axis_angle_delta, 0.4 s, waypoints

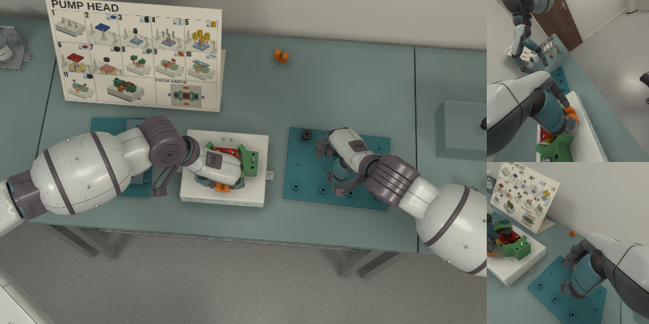R 689 -152 155, -5 22 -97, 97 25 0, 36, tips 21 30 154, 33 86 155, 9 86 155. L 630 93 120, 1 -1 -100, -2 100 -1, 14, tips 22 -35 153, 23 -84 154, 9 -55 79. Base. Camera 250 21 1437, 32 2 -95, 8 -100 1

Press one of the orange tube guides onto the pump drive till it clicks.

right position: 0.0 0.0 0.0; thumb: 0.0 0.0 0.0; index: 0.0 0.0 0.0; middle: 0.0 0.0 0.0
left position: -0.1 0.1 -1.2; rotation: -0.25 -0.88 0.41 0.8; gripper: 0.0; thumb: 0.4 -3.3 -1.1; index: 0.5 3.2 -1.2; middle: 0.0 0.0 0.0
base: 0.0 0.0 0.0
